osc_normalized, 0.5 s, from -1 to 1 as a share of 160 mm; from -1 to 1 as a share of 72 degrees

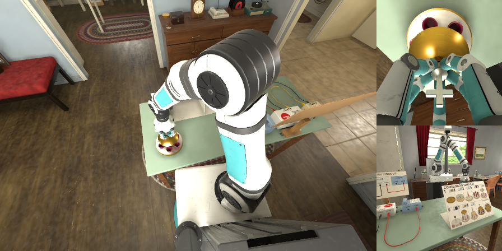R 401 254 144, 0 0 -100, -97 -23 0, 19, tips 0 -17 146, 16 -6 146, 11 14 146, -10 15 146, -16 -5 146. Base. Camera 10 180 836, 52 -6 -85, -12 -99 0

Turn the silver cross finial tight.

[0.000, 0.000, 0.004, -0.002, 0.001, -0.786, 0.96, 0.000, 0.000, 0.000, 0.004, 0.002, 0.006, -0.002, 0.008, 0.006, 0.000, 0.000, 0.000, 0.000, 0.000, 0.000, 0.000, 0.000, 0.000]
